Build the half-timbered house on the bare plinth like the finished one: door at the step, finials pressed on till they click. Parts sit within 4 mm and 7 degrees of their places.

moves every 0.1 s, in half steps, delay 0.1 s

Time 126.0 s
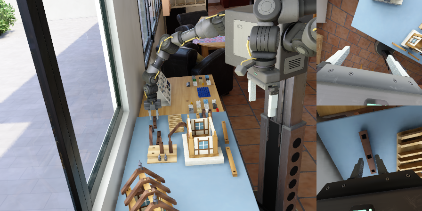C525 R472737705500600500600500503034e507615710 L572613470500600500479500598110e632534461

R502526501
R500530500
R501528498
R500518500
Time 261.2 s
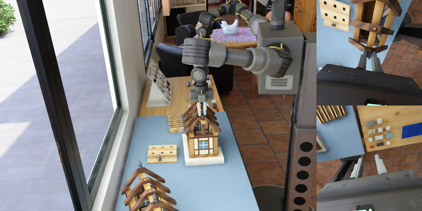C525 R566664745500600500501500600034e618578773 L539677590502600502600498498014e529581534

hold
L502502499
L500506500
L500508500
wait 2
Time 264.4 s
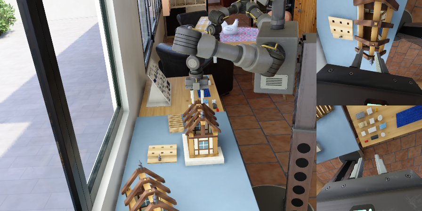C525 R584664755500600500515500599034e639578776 L535667606500600500599500484034e521574551

R494496492 L495502491
hold
hold
hold
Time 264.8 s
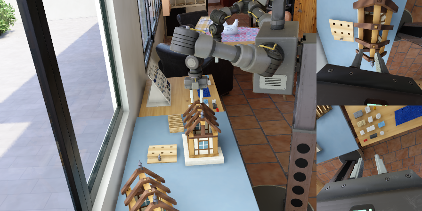C525 R585664755500600500516500599034e641578776 L535667606501600500599500483034e520574552

hold
hold
hold
hold
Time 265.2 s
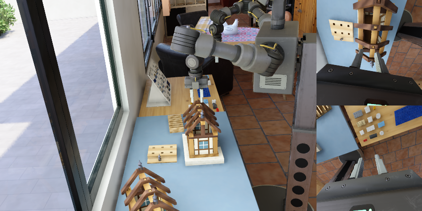C525 R585664756500600500516500599034e640578776 L535667607500600500599500483034e520574552

hold
L486512498
L466528495500498500500
L443546489500496500500
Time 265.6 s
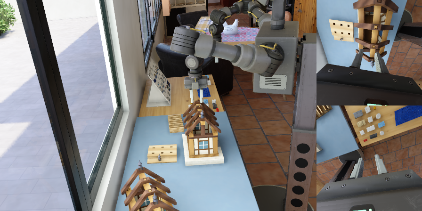C525 R585664756500600500516500599034e640578776 L534668606500600500599500483034e520575551

L425560485500496500500
L419568483500496500500
L420572485501494502500
L423576486501494502500e489550497
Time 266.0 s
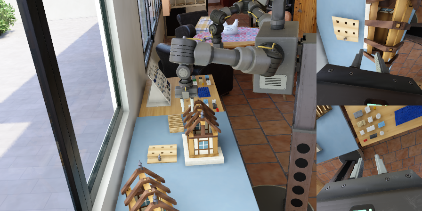C525 R585664755500600500516500599034e640578776 L520679604501600500599499486034e518585548

L426580486501496502500
L428582487501496502500
L430584486501496502500
L432586490501496502500
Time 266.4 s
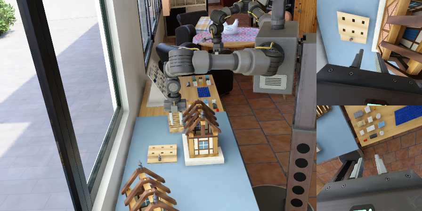C525 R585664756500600500516500599034e640578776 L505695600501600500599499489034e515596548

L436590490499496503500
L439590491499496503500e491560531
L442588492501496502500e493558535
L444582493e498556535
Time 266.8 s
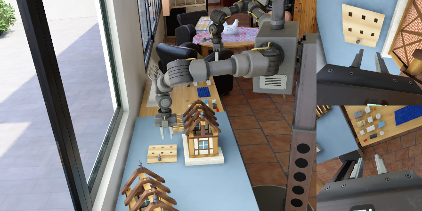C525 R585664756500600500516500599034e640578776 L492713598501600499600499492034e513609553

L452572493501498502500
L464552496501498502500
L477538498e503542514
L487520500e504530503
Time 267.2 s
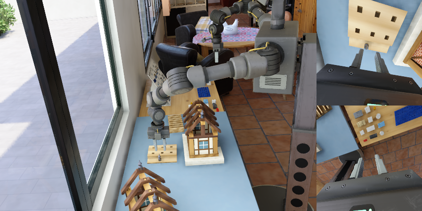C525 R585664756500600500516500599034e640578776 L482728596501600500600499494034e513619560

L496508500
L497500499
hold
hold
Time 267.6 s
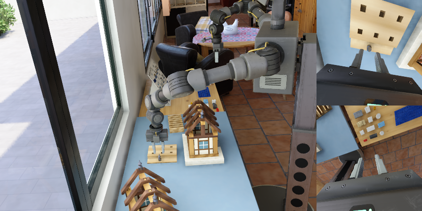C525 R585664756500600500516500599034e640578776 L480731596500600500600500494034e514623560

L501500502
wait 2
L500510500500498500500
L501522502
L501534502
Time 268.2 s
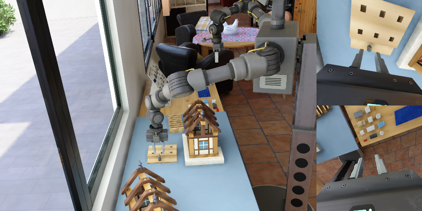C525 R585664756500600500516500599034e640578776 L480731596500600500600500494034e514624561

L499540503
L500534500
L500522500
hold
